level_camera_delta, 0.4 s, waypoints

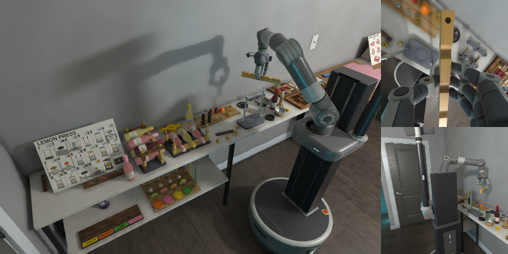R 467 764 1548, 7 99 12, 46 -14 88, 15, tips 0 -20 175, 30 18 177, 0 18 178, -30 19 178. Base. Camera 1906, -1 62 79, 100 1 0

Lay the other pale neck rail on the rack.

R384463415500473500486t500520491i500490496m500490496r500490497 B500500500
